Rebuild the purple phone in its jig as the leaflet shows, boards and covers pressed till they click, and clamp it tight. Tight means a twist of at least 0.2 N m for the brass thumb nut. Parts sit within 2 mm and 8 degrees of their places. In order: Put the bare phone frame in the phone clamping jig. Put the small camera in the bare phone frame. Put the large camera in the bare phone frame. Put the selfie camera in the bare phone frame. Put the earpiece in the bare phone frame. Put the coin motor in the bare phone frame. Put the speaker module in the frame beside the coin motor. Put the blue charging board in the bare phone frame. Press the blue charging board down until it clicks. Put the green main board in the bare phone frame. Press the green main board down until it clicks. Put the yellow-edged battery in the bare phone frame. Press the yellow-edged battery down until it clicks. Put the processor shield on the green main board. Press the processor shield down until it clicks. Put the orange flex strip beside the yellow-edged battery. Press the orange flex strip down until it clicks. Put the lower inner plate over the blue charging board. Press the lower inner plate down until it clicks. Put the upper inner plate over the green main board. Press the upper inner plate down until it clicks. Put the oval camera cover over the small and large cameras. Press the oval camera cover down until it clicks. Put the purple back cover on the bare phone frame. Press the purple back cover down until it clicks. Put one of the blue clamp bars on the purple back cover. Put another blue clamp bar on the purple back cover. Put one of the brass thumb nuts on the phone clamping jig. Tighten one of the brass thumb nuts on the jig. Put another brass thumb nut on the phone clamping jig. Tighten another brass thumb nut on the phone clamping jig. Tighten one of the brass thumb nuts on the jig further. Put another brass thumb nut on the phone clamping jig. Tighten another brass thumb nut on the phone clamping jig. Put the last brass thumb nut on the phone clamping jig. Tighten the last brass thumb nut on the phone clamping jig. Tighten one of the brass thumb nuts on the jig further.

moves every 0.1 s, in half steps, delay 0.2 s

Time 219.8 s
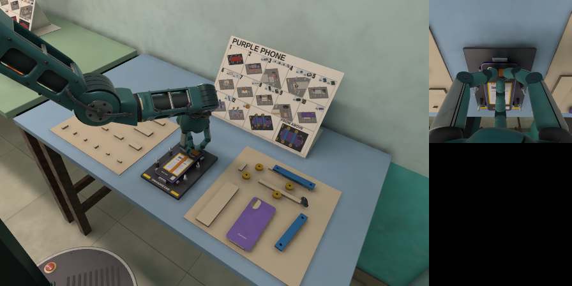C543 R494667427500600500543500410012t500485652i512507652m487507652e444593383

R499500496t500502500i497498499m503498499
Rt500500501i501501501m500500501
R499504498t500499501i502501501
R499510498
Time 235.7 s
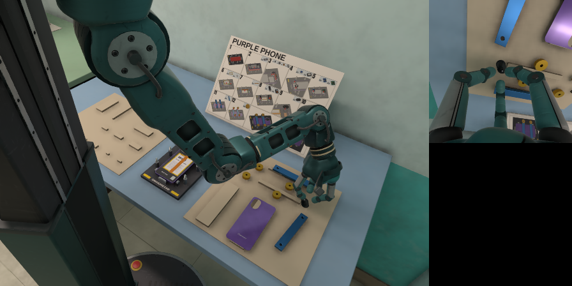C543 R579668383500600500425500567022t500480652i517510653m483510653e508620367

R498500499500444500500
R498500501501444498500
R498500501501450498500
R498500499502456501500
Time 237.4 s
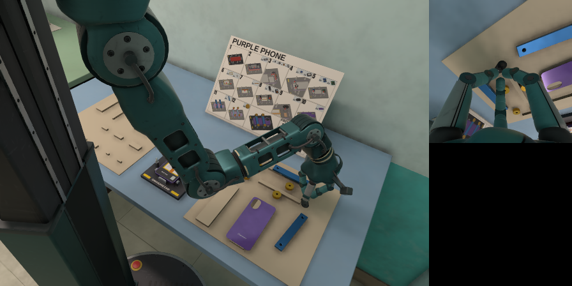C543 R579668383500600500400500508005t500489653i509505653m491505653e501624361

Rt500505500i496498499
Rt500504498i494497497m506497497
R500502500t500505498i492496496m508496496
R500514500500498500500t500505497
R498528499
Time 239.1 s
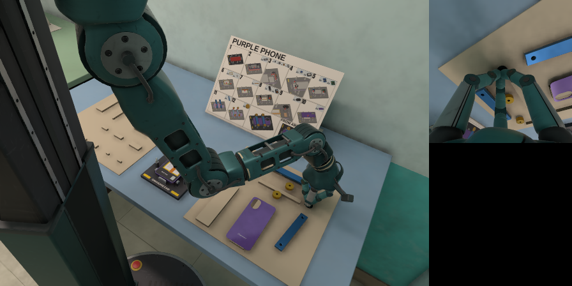C543 R582674383500600500400500507000t500492653i507504653m493504653e503623361

Rt500498500
hold
R502498501t500497500i503502500m497501500
R499484502t500492500i507504500m493504500
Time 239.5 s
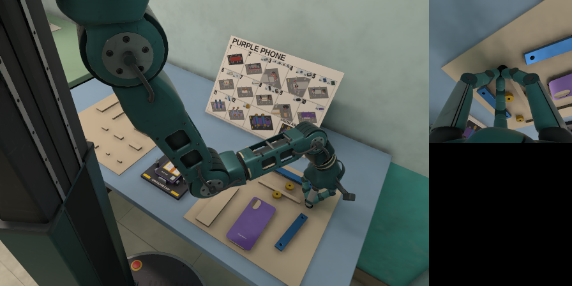C543 R582673383500600500400500507007t500489653i510506652m490506652e503623361

R496470501500502500500t500492500
R491474502500506500500
R491488502500510500500
R493498502500508500500
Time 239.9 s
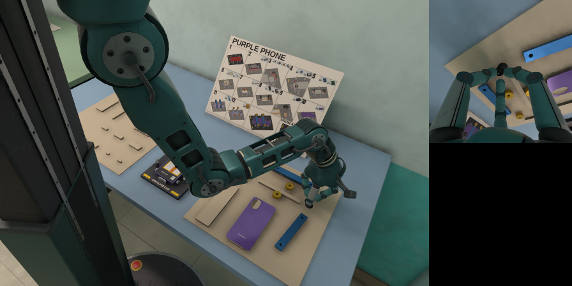C543 R581669383500600500400500508020t500481652i516509652m484509652e503623361

hold
R500500500
hold
R500502500
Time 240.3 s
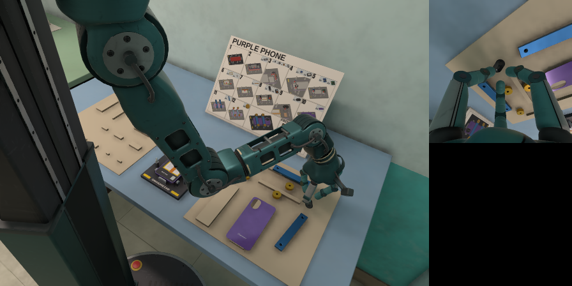C543 R580668383500600500401500513023t500480652i517510652m483510652e502623361

R500518500
R501534498
R501536498
R502526499
R502516501
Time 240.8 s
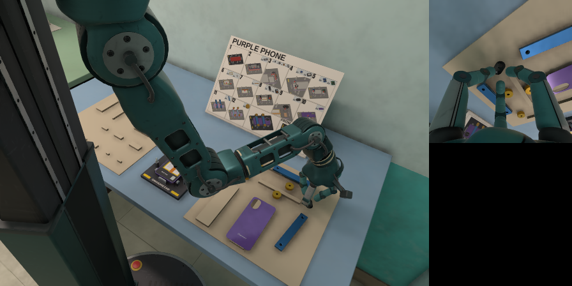C543 R580673383500600500401500513023t500480652i517510652m483510652e502623361

R500508500
hold
hold
Rt500505500i496498500m504498500
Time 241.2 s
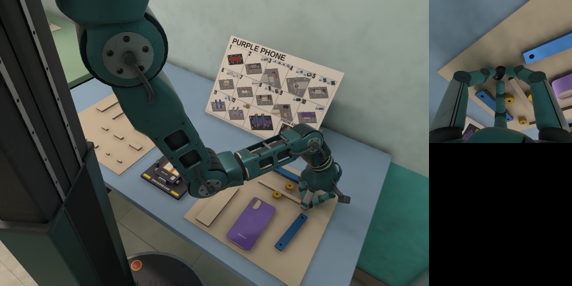C543 R581675383500600500401500513022t500481652i517510652m483510652e502623361

hold
hold
R498506499t500504500i496498500m504498500
Rt500501499i498499499m502499499
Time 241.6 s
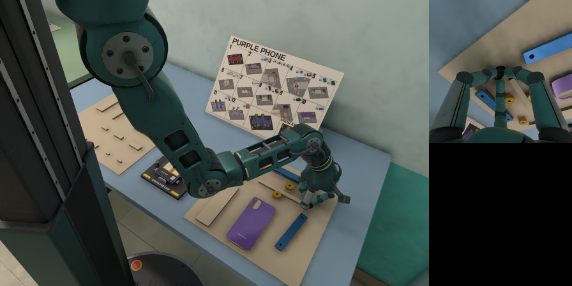C543 R581675383500600500401500513015t500485652i514508652m486508652e502623361

Rt500503498i495497497m505497497
hold
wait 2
R498480501
R491452504500506500500
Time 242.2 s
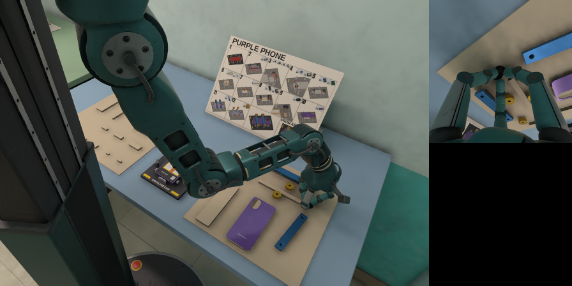C543 R581675383500600500401500513014t500485652i514508652m486508652e502623361

R470436519500530500500
R444440530500556500500
R433460539502570499500
R439482545505572497500
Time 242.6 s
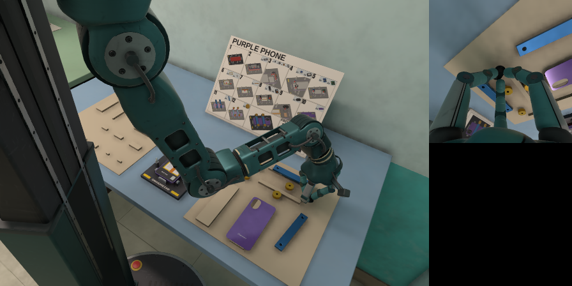C543 R576666385500600500404500526014t500485652i514508652m486508652e500624363

R464496554513568491500
R490496564522564481500
R509494573532558476500
R517492580538554475500
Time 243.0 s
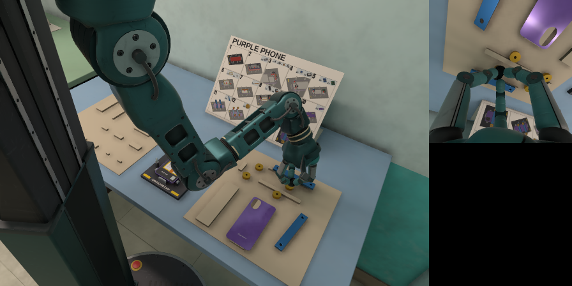C543 R566662395508600506428501569014t500485652i514508652m486508652e498623368

R519490580543552479500
R515490581546552484500
R507494577548552491500
R500496575551552498500
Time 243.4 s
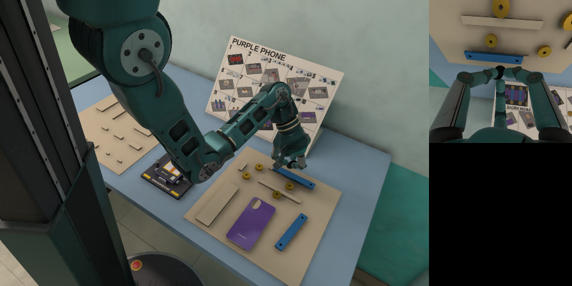C543 R570660412530592526460487591014t500485652i514508652m486508652e498622372

R491498568550552506500
R482498564549550512500
R476500558547552519500
R469502552543552525500
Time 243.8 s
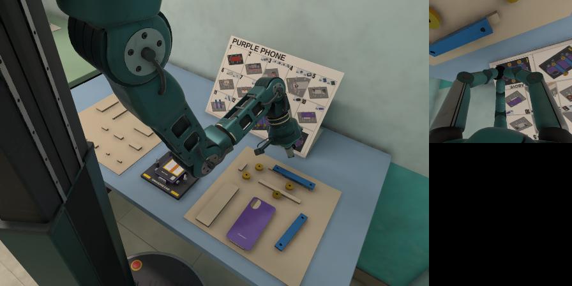C543 R569659430544578544500451587014t500485652i514508652m486508652e498621375

R463502544542550528500
R458502538541550530500
R451500534538550534500
R446498530535550537500
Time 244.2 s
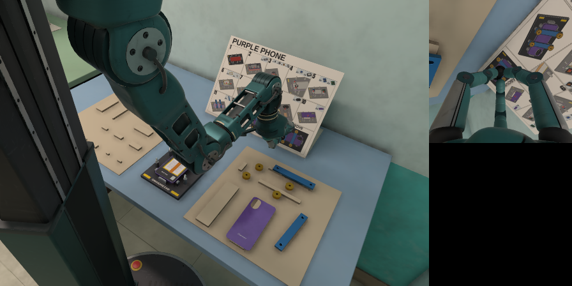C543 R562659439547573549535434566014t500485652i514508652m486508652e497621375

R439496526535550539500
R434496521532550542500
R425496516527550545500
R418498510522548546500
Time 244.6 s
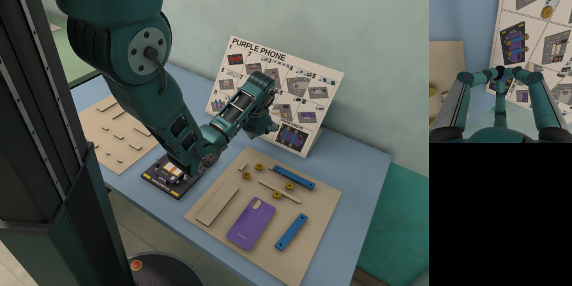C543 R550659445546573550571436529014t500485652i514508652m486508652e494623373

R408500503516548548500
R402502495509548550500
R395506483498548551500
R389510473489546553500
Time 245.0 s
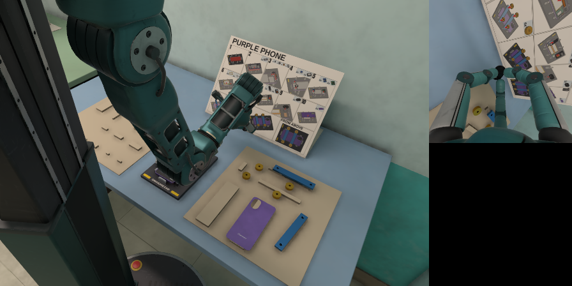C543 R532658446537581545592463492014t500485652i514508652m486508652e487626369

R390514457476542549500
R395516444467536545500
R406514442464530538500
R418510452467528530500
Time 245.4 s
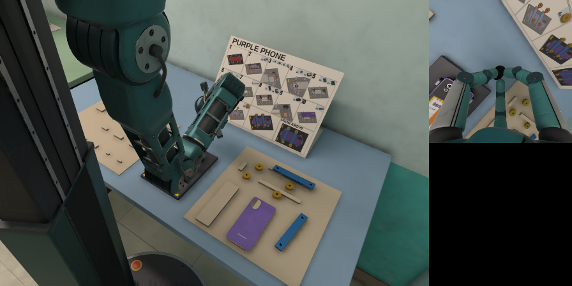C543 R508661439517595525593493463014t500485652i514508652m486508652e482627364

R433506467473524522500
R450502484482520512500
R474502495492512506500
R492502498
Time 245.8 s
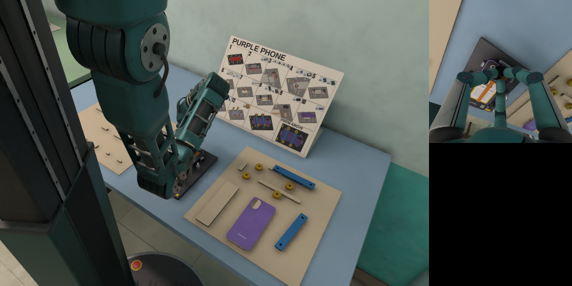C543 R491663429501600501584500445014t500485652i514508652m486508652e479628362

hold
hold
R503508503
R505516505
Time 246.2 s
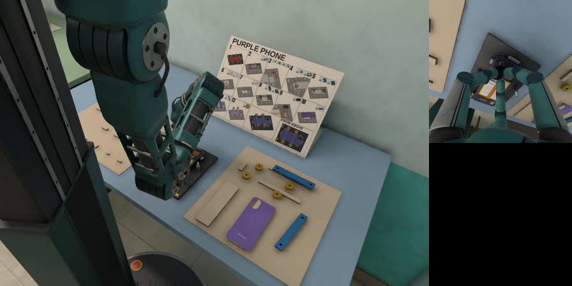C543 R489663428500600500583500444014t500485652i514508652m486508652e478628362

R505522504501502498500
R502522501
R500516500
R500508500
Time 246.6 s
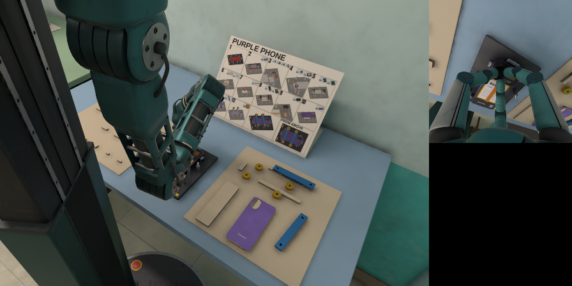C543 R490667429500600500582500443014t500485652i514508652m486508652e478628361

Rt500501500i497498499m503498499
Rt500498500i501500500m500500499
Rt500496501i502501501m498501501
Ri503502501m497501501
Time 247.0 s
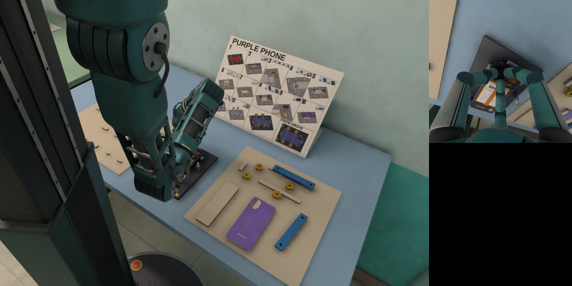C543 R490668429500600500582500443014t500485652i514508652m486508652e478628361

hold
Rt500498500i501501500
Rt500499500
R500494500
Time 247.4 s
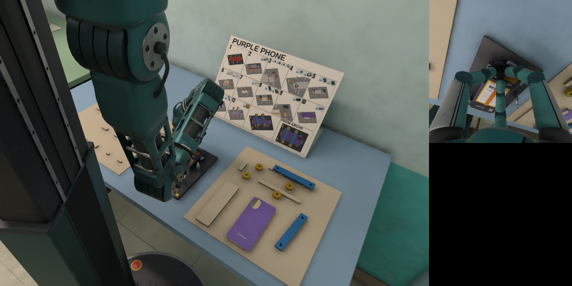C543 R490668429500600500582500443021t500481653i516509653m484509653e478628361

R500488500t500503500i497499500m503498500
Rt500505500i496498500m505497500
R498496499t500505500i496498500
R496500501t500505500i496497500m505497500
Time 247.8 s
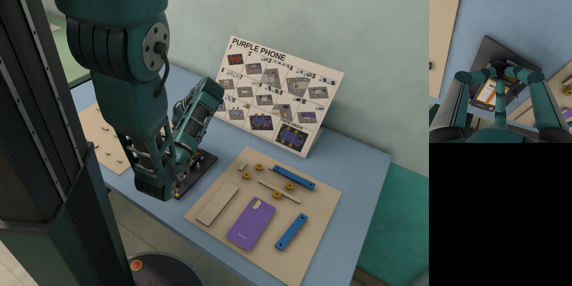C543 R490667429500600500582500443014t500484653i514508653m487508653e478628361

Rt500505500i496497500m505497500
R496502501t500505500i496497500m505497500
Rt500505500i495497500m505497500
R498506501t500505500i495497500m505497500
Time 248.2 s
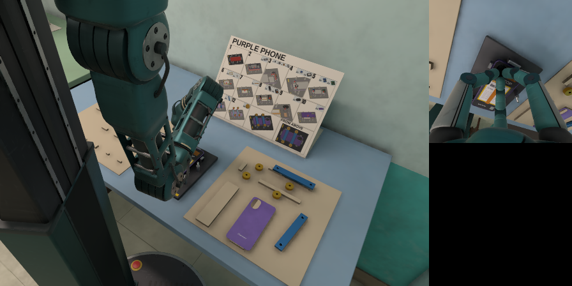C543 R489667429500600500582500443003t500490653i509505653m492505653e478628361

R500510500t500505500i495497500m504498499
R500512500t500505498i494497497m507496496
R500514500t500506497i493496496m507496496
R500520500t500506497i493496496m508495496
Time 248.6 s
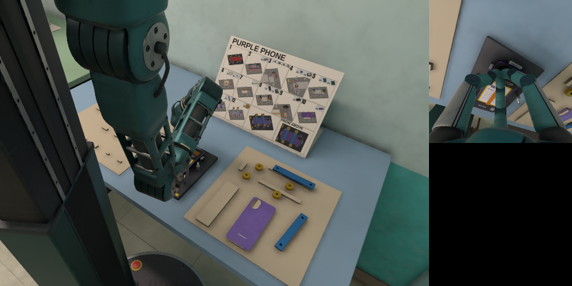C543 R489668429501600501582500443000t500492654i507504654m493504654e478628361

R500522500498500501500t500507497i492495496m509495496
hold
R500518500
R500508500t500504498i495497497m506497497
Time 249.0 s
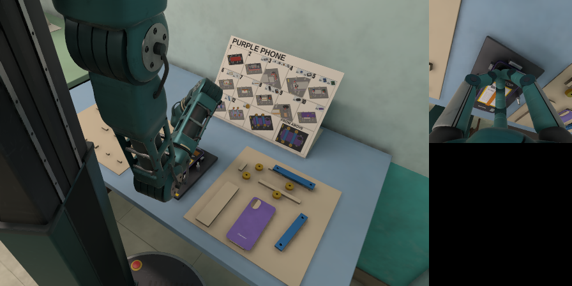C543 R489668429500600501582500443000t500493653i507504653m493504653e478628361

R500492500t500499498i499500498m501500498
R500476500t500496499i503501499m497502499
R500462500
R499472498
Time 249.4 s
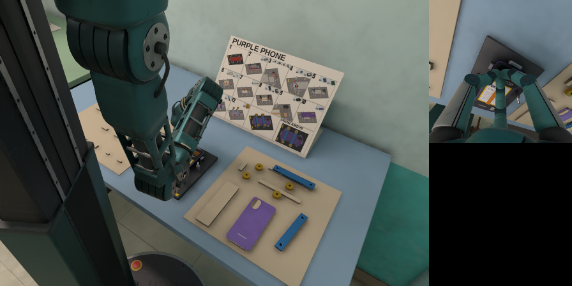C543 R489666430500600500582500443001t500491652i508504653m493504653e478628362

hold
hold
hold
hold
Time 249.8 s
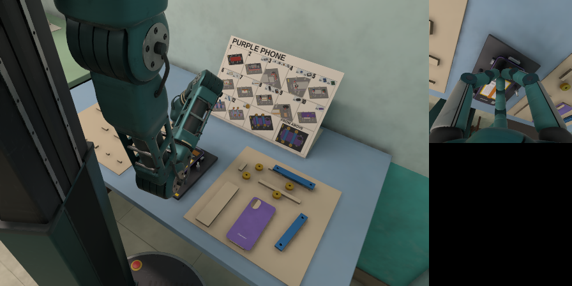C543 R489662429500600500582500443005t500489652i509505652m491505652e479628363

hold
R513486485500504500500t500495500i505503500m495503500
R528476466500514500500t500489500i510506500m490506500
R548480439500534500500t500484500i514508500m486508500
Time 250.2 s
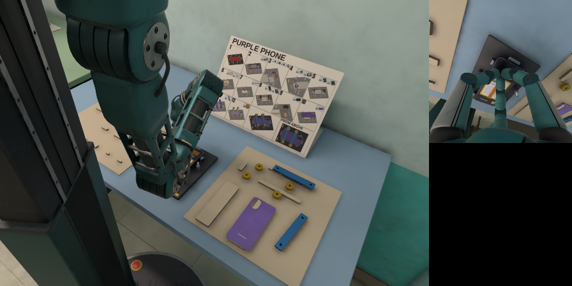C543 R490661428500600500582500442007t500488652i510506652m490506652e479628363

R562492420500556500500t500482500i516509500m484509500
R565498416500566500500t500482500i517510500m483510500
R559500423500570500500t500482500i517510500m483510500
R555500430499572498500t500482500i517510500m483510500
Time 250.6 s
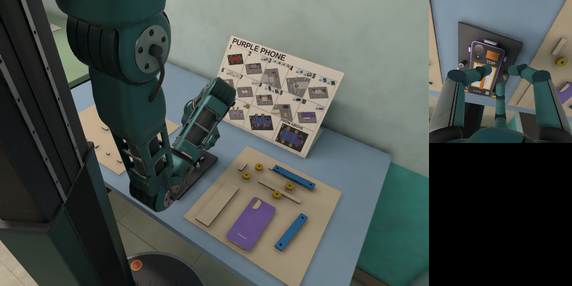C543 R502659414499600501557501418047t500467653i527516652m473515652e475629352

R551500435499572498500t500485500i514508500m485508500
R551500437498570499500t500490500
R550502439498570499500i505503500
R550502439499572498500
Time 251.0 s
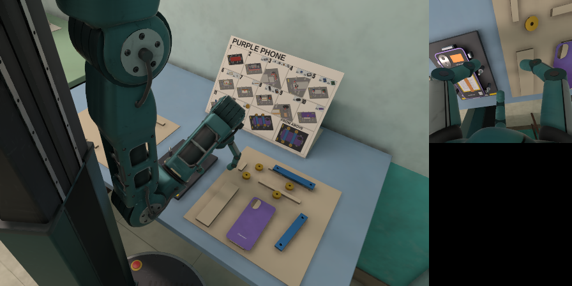C543 R514659398499600501503501400088t500447653i545526652m455526653e468629346

R548500441499568498500
R539500451499554498500
R529500463498540499500
R525500472498534499500
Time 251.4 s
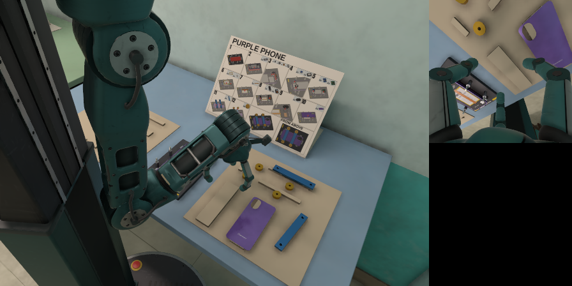C543 R522659388499600501463501407091t500446653i546527652m454527652e463628344

R524500474499532498500
R523500471499530498500
R524500467498530499500
R526500466500532500500
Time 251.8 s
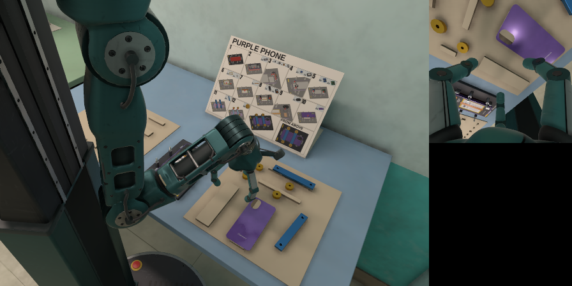C543 R528659382500600500442500418091t500446653i546527652m454527652e462628345

R528500468500532500500
R526502468498530499500
R525502470498526499500
R523502469500524500500
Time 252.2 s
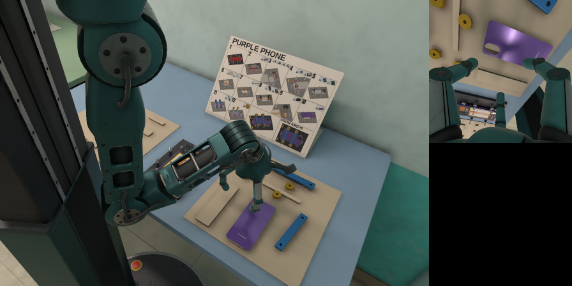C543 R533659375500600500425500434091t500446653i546527652m454527652e463629346

R523502469500524500500
R523504471498522499500
R522506475498518499500
R516508480500514500500
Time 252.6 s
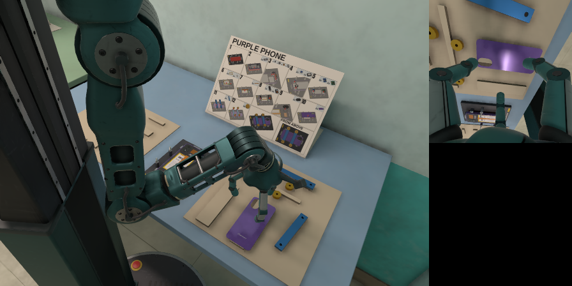C543 R538659369500600500415500448091t500446653i546527652m454527652e464629348

R510510486501510498500
R507512490499510498500
R507510491498508499500
R505506495
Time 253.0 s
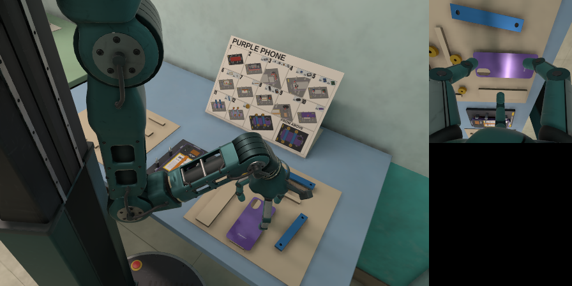C543 R541662365500600500410500456091t500446653i546527652m454527652e465629348

R502502499500502500500
hold
hold
R500532500
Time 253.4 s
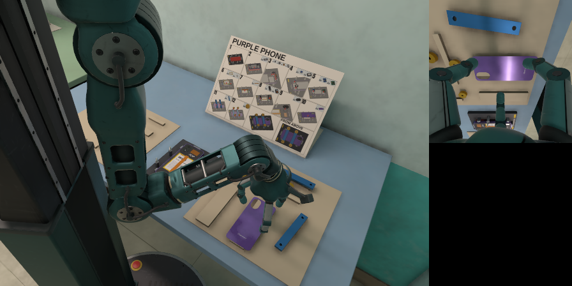C543 R542662365500600500409500458091t500446653i546527652m454527652e465629348

R500560500
R498558499
R500534500
R500516500
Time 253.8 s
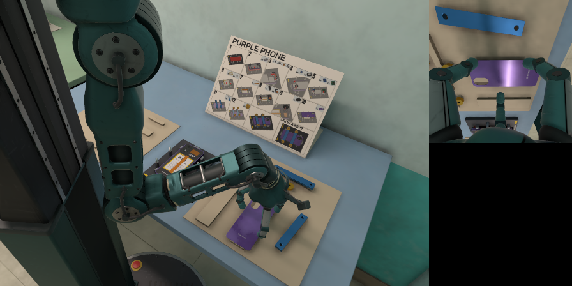C543 R541672365500600500409500457091t500446653i546527652m454527652e462629348

R500508500
hold
hold
hold
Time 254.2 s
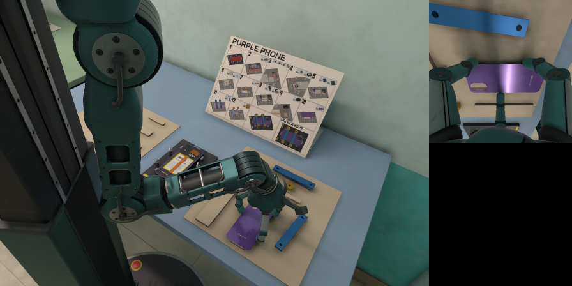C543 R541673365500600500409500457091t500446653i546527652m453527652e461628348

Rt500505500i496497500m504497500
hold
Rt500505500
Rt500505500i496497500m504497500
Rt500505500
hold
Ri496498500m504497500
Rt500503499
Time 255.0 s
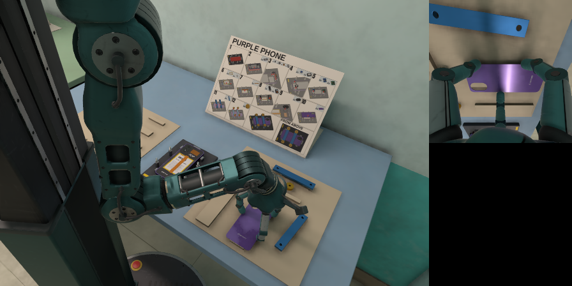C543 R542673365500600500409500457081t500453653i542524653m456525652e462628348

Rt500506499i493496499m508496499
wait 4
R500496500
R500486500
R500470500500498500500
R502456501500492500500
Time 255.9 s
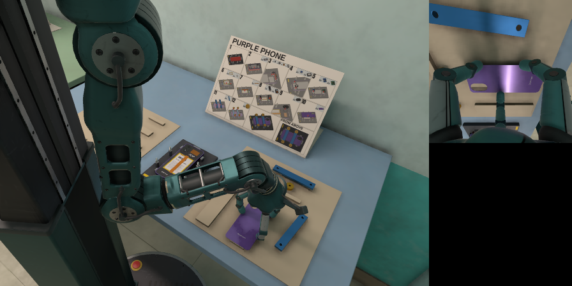C543 R541673365500600500409500457079t500455652i541523652m456526652e462629348

R506436500501470498500
R515422500500446494500
R535418500497438482500
R556420499494438471500
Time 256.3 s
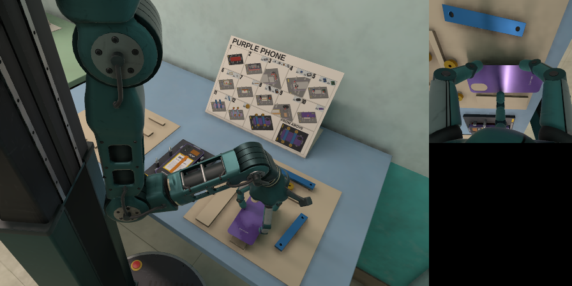C543 R542662365501600500417501445079t500455652i541523652m456526652e467629349

R573422500490444460500
R584424497486450454500
R587426495482454451500
R587424495479456450500
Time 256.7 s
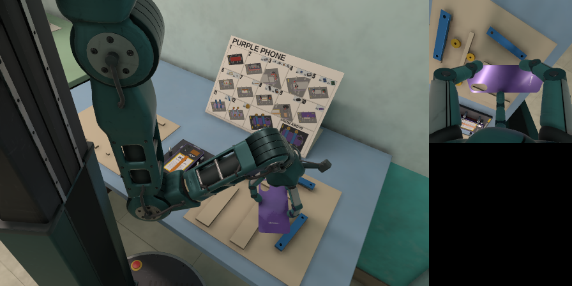C543 R555645365525597500449513415079t500455652i540523652m456526652e479629349

R583424494474458451500
R579424493470460452500
R571426497467460455500
R563428505462458458500
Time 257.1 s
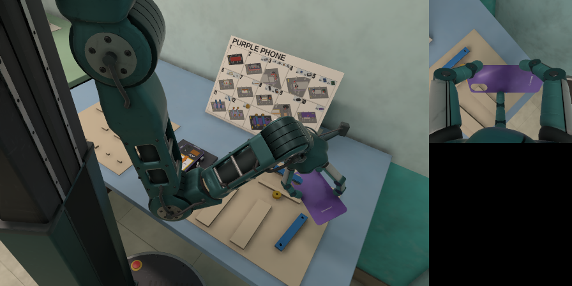C543 R574629364558582498483509402079t500455652i540523652m456526652e491627349

R548438520458458463500
R534450534459456470500
R516470552457452475500
R500490566455450481500
